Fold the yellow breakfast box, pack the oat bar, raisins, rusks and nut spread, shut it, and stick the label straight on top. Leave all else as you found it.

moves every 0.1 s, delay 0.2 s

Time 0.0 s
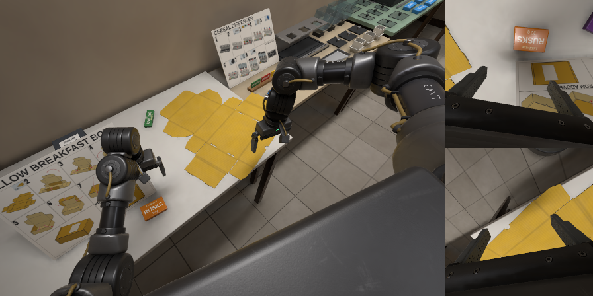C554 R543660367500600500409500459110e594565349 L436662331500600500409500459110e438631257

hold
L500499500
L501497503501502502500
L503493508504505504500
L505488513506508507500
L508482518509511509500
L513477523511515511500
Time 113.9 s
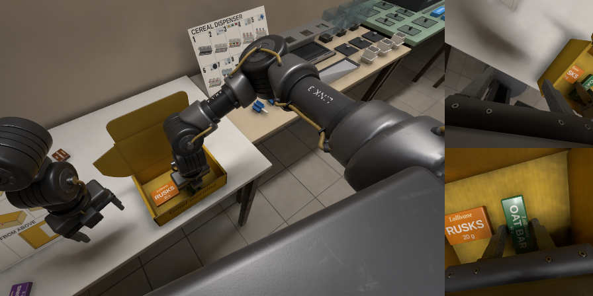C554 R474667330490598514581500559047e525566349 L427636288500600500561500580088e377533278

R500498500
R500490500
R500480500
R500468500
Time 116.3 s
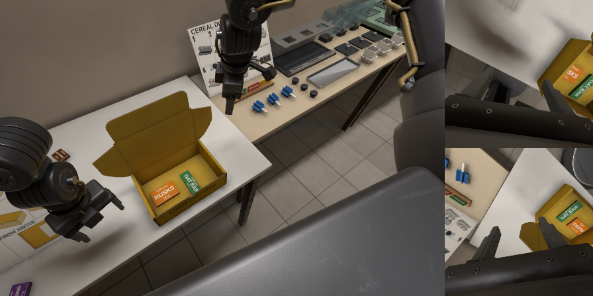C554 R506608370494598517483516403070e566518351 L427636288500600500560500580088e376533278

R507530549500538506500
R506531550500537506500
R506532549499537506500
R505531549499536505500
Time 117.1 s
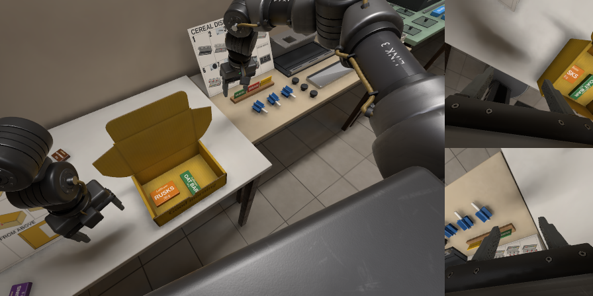C554 R512632409497599516406503467070e557541357 L427636288500600500560500580088e376533278

R499504507501505501500
hold
hold
hold
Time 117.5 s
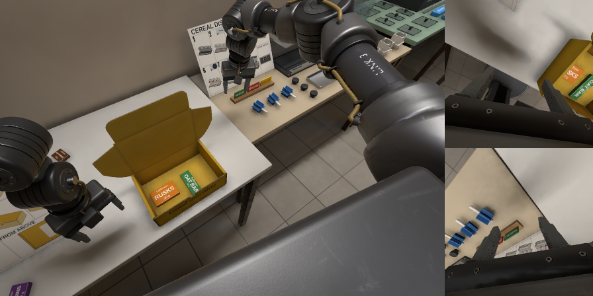C554 R513636416497599517401500484070e549548357 L427636288500600500561500580088e377533278

hold
hold
R499500501
hold
hold
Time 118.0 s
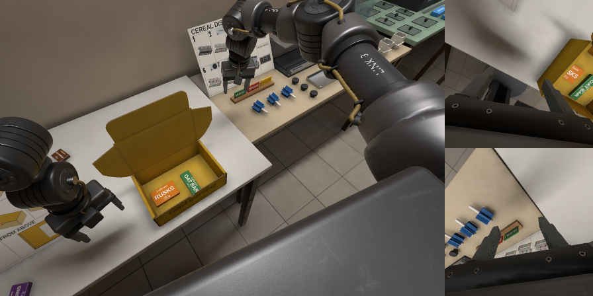C554 R513636416497598517401500484070e549548357 L427636288500600500560500580088e376533278

hold
B500500503
B502500511
B504500522
R497500500 L498500500 B506500533
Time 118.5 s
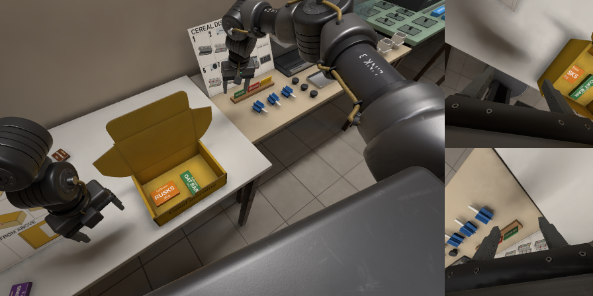C554 R512636416497598517401500483070e549549357 L427636288500600500560500580088e376533278

B508500543
B510500552
R499499500 L499500499 B511501560
R499499500 B512501568
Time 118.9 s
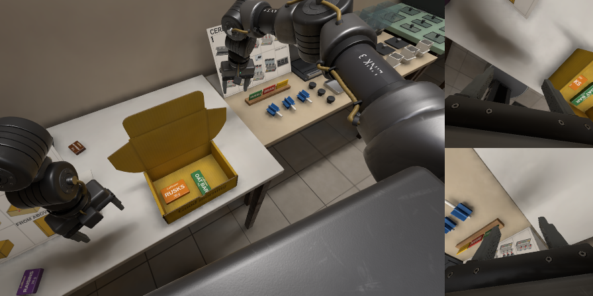C554 R512636416497598517401500483070e548549357 L426636288500600500560500580088e376533278

R498499499 B513501572
B514501575
B515501579
R499500500 B514501578
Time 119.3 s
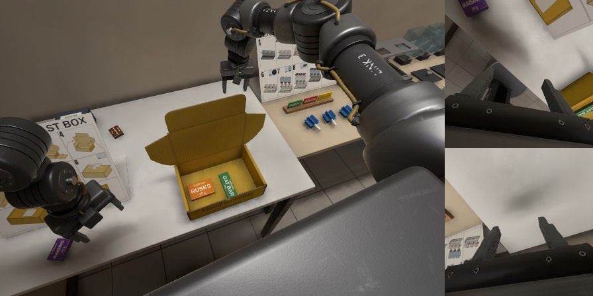C554 R512636416497598517401500483070e548549356 L426636288500600500560500580088e376533278

L500500499 B514501577
B514501574
B513501570
B512501565
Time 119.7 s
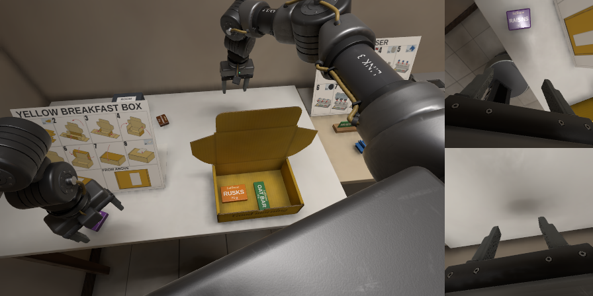C554 R512636416497598517401500483070e548549356 L426636288500600500560500580088e376533277

B511501558
R502499500 B509501549
B507501539
L501499500 B505500528
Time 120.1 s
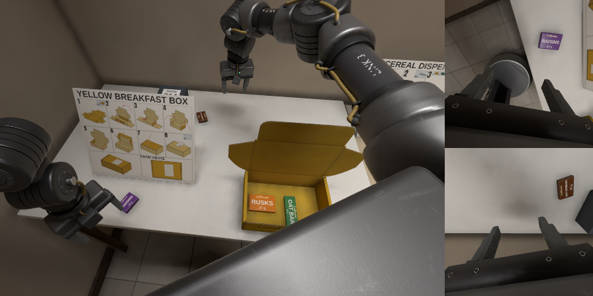C554 R512636416497598517401500483070e548549356 L426636288500600500560500580088e376533278

R502499499 L502499500 B503500518
R502500499
R503500500 L502500501
R502500500
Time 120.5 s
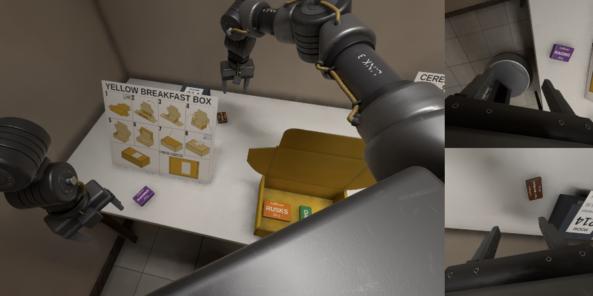C554 R512636416498598517401500483070e548549357 L427636288500600500560500580088e376533278

hold
hold
hold
R494507496 L503505511
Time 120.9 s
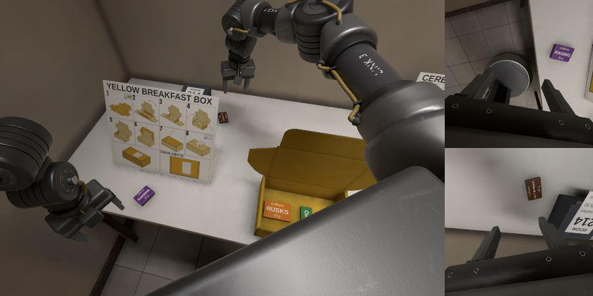C554 R512636416497598517401500483070e548549357 L427636288500600500560500580088e376533278

R487515492 L508511523
R480525488 L512517537
R476529488500499500500 L514520545
R478526488 L515522548
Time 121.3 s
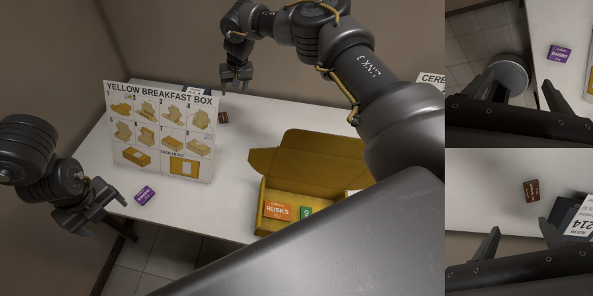C554 R510638415497598517401500483070e547550357 L428638293500600500560500580088e378535281

R482520490 L515522547500499500500
R490511493 L513519540e526513518
L511514532e522509514
L506508518
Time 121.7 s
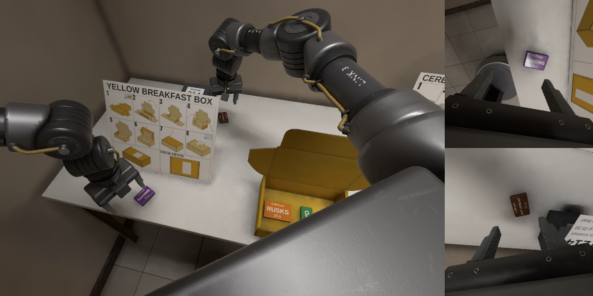C554 R502648410497598517402500483070e542557355 L434646311500600499560500580088e388543288

R501500500
hold
hold
hold
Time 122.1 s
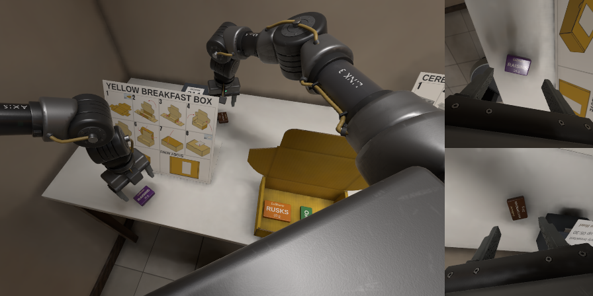C554 R500650409497598517402500483070e541558355 L436650320500600499560500580088e394546292

hold
hold
R501500500
hold
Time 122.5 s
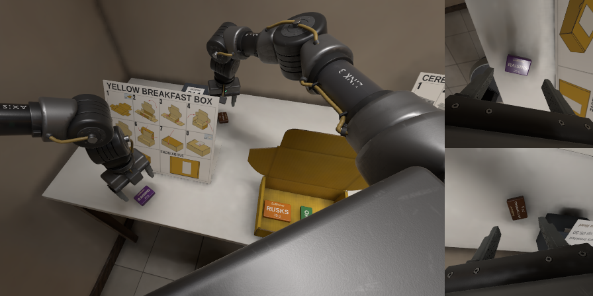C554 R501650409497598517402500483070e541558355 L436650320500600500560500580088e394546292

hold
hold
R501511500500500500497 L499511500500500500497
R501523500 L499523499
R500532500 L499532498
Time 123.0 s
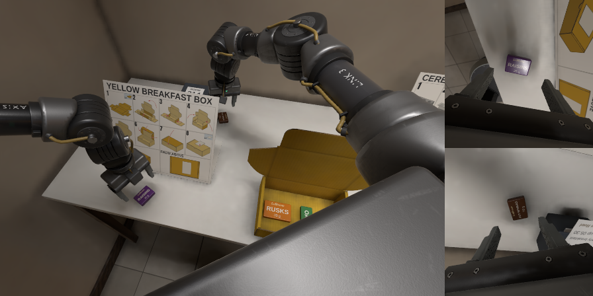C554 R501650409497598517402500483070e541558355 L436650320500600500560500580088e394546292

R499533501500499500500 L498533499500500500497
R499530501 L499530499
R500524500 L500524499
R500513500 L500514499
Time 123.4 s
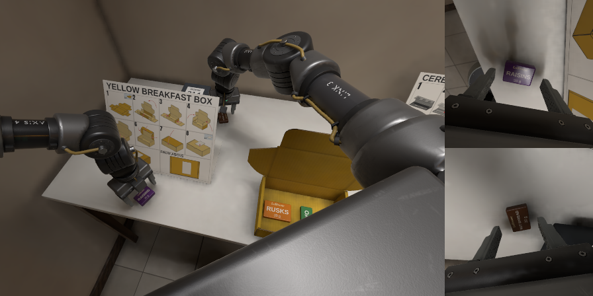C554 R501662409497599517402500482067e537566353 L436663319500600499560500580082e395554293

R501505499500500500497
hold
L501500500501500500497
R499499500500500500497
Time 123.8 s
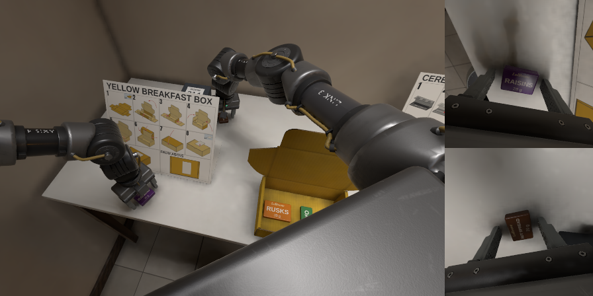C554 R501667409497599517402500482065e534572351 L436668319500600500560500580082e396559293

L500500500500500500497
R500500500500500500497
L500499499500500500497
R501500500500500500497
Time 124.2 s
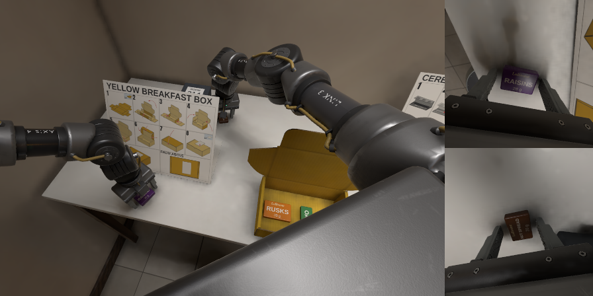C554 R501667409497599517402500482058e534572351 L436668319500600500560500580076e396560293

L500500500500500500497
R500499500500500500497
L500500500500500500497
R500500500500500500497
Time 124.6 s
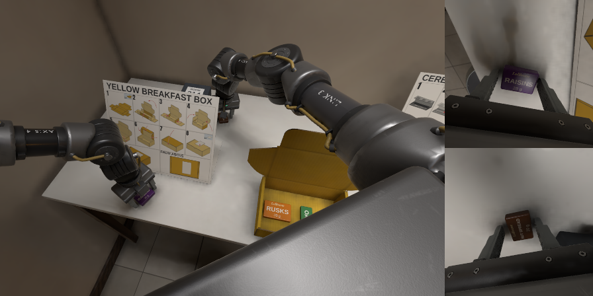C554 R501667409497599517402500482052e534572351 L436668319500600500560500580070e396559293

L500500500500500500497
R500500499500500500497
L500500499500500500497
R500500500500500500497
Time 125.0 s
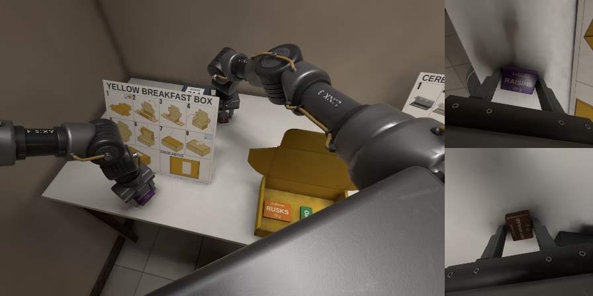C554 R501667409497599517402500482046e534572351 L436668319500600500560500580064e396559293

L500499500500500500497
R499500500500500500497
L500500500500500500497
R500500500500500500497
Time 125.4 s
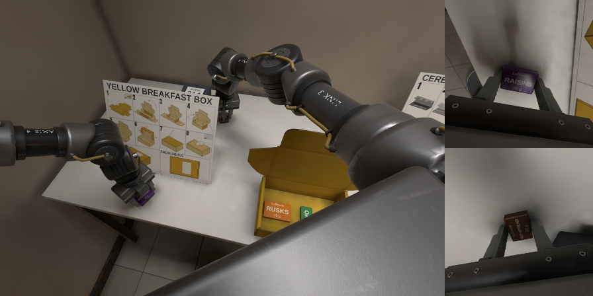C554 R501667409497599517402500482040e534572351 L436668319500600500560500580058e396559293

hold
hold
R500497500 L500498500
R500486500 L500487500
R500474500e514476508 L500474500
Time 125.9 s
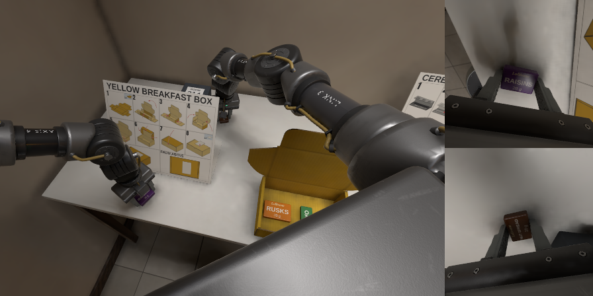C554 R501667409497599517402500482039e533572351 L436668319500600500560500580057e396559293

R501466499 L500466500e496472500
R501467499 L500467499
R500478499 L500478500
R500492500
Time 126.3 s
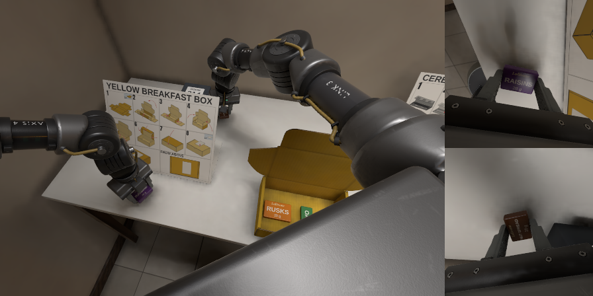C554 R501659409497599517402500482039e538564354 L436659319500600500560500580057e394553292

hold
hold
hold
R501497500500491500500 L503490492500491500500
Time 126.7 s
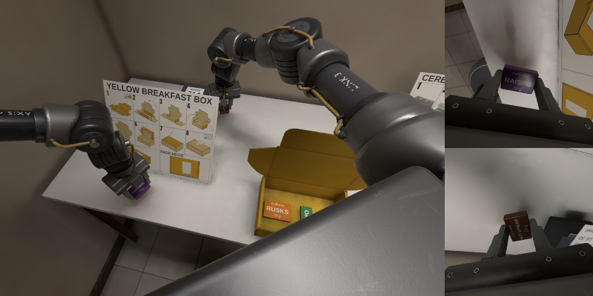C554 R501653409497599517402500482039e540560355 L436654319500600500560500580057e394548292

R502494501500481500500 L506480484500481500500
R504490503500471500500 L509469477500471500500
R505488504500465500500 L510464473500465500500e492478494
R504489503500466500500 L509465474500466500500
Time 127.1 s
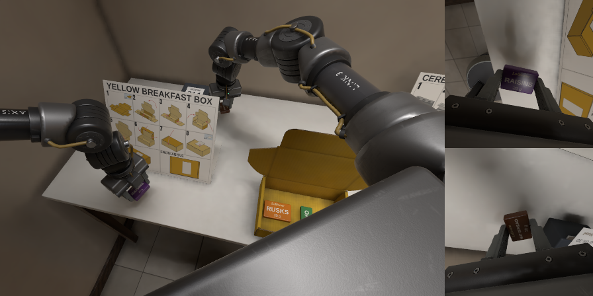C554 R501653410495599516405500470039e541559355 L437650316500600500550500587057e392547291

R503492502500473501500 L507472479499473500500
R502496501500484500500 L504484488499484500500
hold
hold
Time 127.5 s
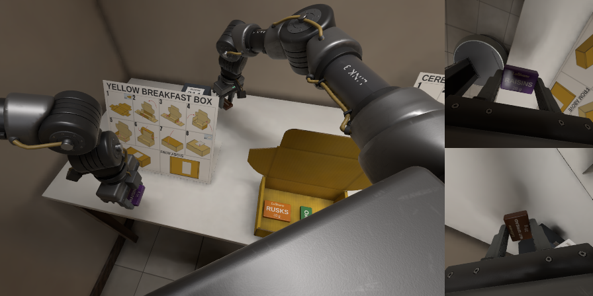C554 R503649411488599512427500432039e545555356 L440637307500600501508499600057e389539289

hold
hold
hold
hold
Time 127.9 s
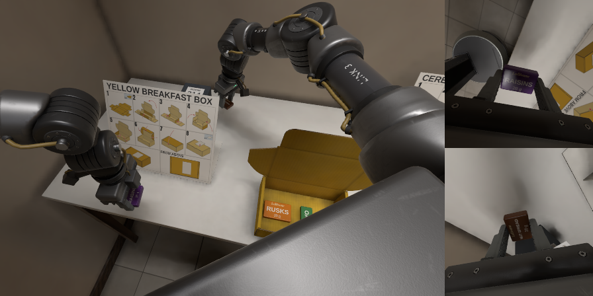C554 R503648411488599512430500428039e545554356 L441636306500600500503500600057e390538289

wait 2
R500499499 B499500497
B497500488
B494500474
L502499500 B490500460
R504500500 B487501448
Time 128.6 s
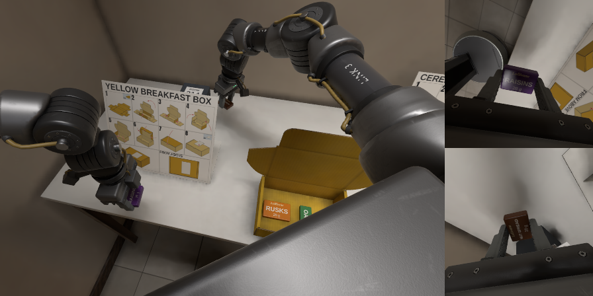C554 R503648411488599512430500428039e546554356 L441636306500600500503500600057e390538289

B484501438
R503499499 L502499499 B482501432
R500499499500500501500 B481501428
R500499499 B481501425
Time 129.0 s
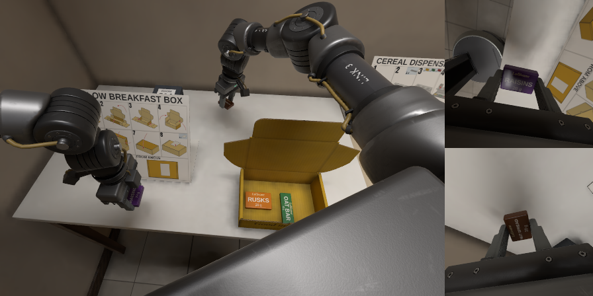C554 R504648411488599512430500428039e546554356 L441636306500600500503500600057e390538289

B481501425
B482501428
L500500500 B483501433
B485501440
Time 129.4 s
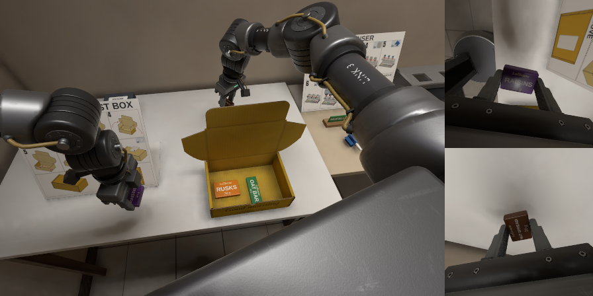C554 R504648411487598512430500428039e546554356 L441636306500600500503500600057e390538289

B488501452
R498499500 B490501464
L498500500 B493500476
R497499500 L498500499
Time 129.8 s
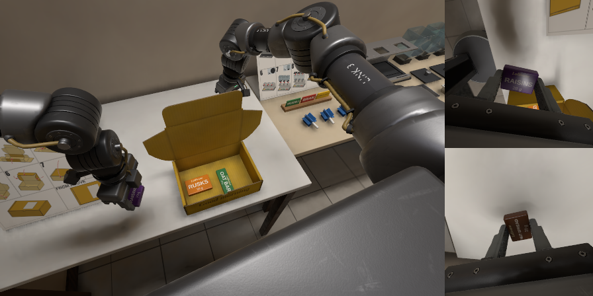C554 R503648411487598512430499428039e546554356 L441636306500600500503500600057e390538290

R497500500 L497500499
R497500500500500499500
hold
hold
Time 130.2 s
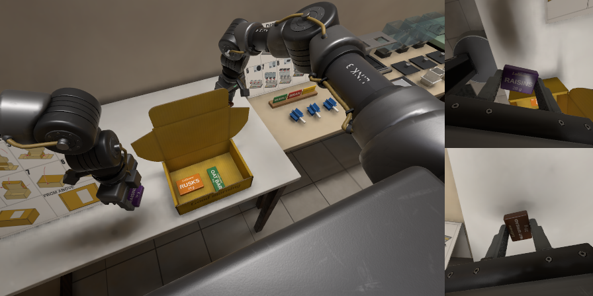C554 R503648411487598512430499428039e545554356 L441636306500600500503500600057e390538289

hold
hold
hold
L510501503500508500500
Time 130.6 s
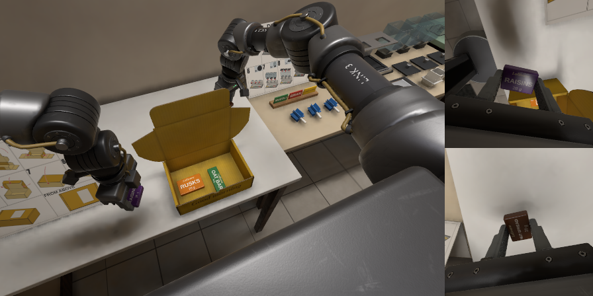C554 R503648411488599512430500428039e545554356 L441636306500600500503500600057e389538289

R502498499 L522501506500517500500
R511492497500499500500 L536502510500527500500
R522484494 L545503513500533500500
R533475491500498500500 L550503515500538500500
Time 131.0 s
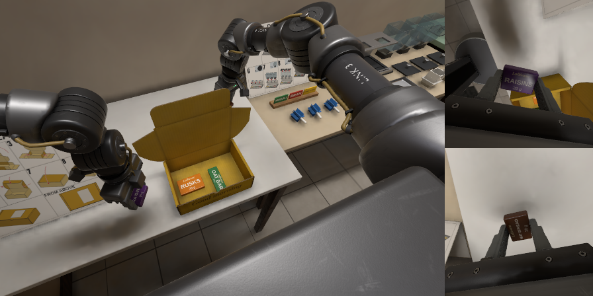C554 R503648411488599512430500428039e546554356 L445636307500600500513500599057e394538291

R539468488500497500500 L552503515500539500500e551497518
R543465486499497500500 L552503514501540500500
R543464486499497500500 L550505514501539500500
R544464486499497500500 L544515513501534500500
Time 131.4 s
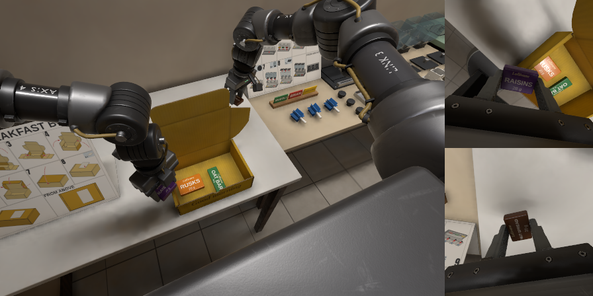C554 R514639408488599512432501427039e561546357 L463638312500600499559501581057e412539299

R544464486500496499500e546474487 L534527510500527500500
R543465483499496499500e544474484 L520540506500516499500
R540465480499494499500e543476481 L507547502e508545501
R536467473499492499500e543481479 L499545500e498553499
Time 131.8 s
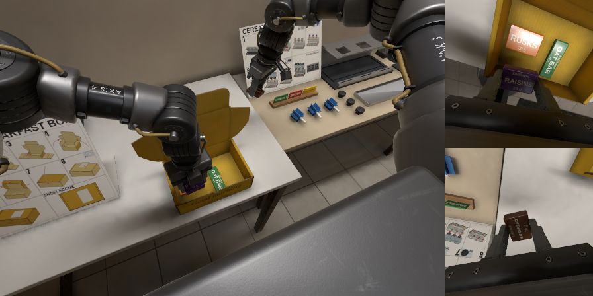C554 R532625402487599511436500424039e581535353 L481643318499600500589501545057e431542304

R531468467499489499500e542484477 L497538499e496546496
R522474458499485500500e539487477 L499529499e497535496
R512481450499481500500 L500522499501500500512e499528496
R498490445499479500500 L500512499e498518497
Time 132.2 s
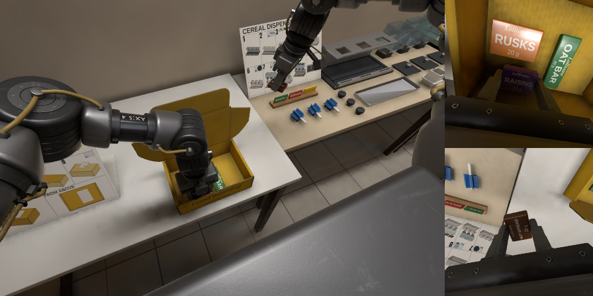C554 R547611392487599510444501417039e600527345 L483661319500600499592500539057e433560303

R487496444499478499500 L499505500
R478503446499478499500
R474507448499479500500 L499498500
R471512449499479500500 L499491500
